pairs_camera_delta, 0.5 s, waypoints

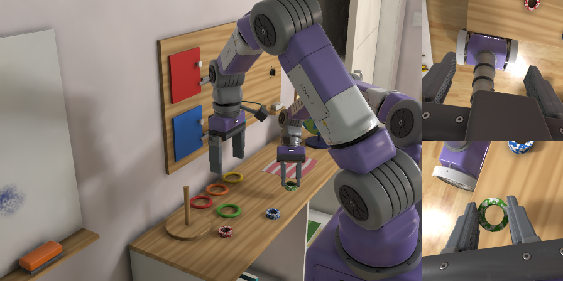R 269 143 1562, -4 97 -24, -99 -2 11, 38. L 41 50 1157, 2 93 37, 55 -32 77, 94. Camera 782, -2 -93 -37

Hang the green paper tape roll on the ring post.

R: position x=-160 y=-59 z=-110 rotation rx=+0.6 ry=+22.3 rz=+9.1 grip=-3 | L: position x=+0 y=+0 z=+0
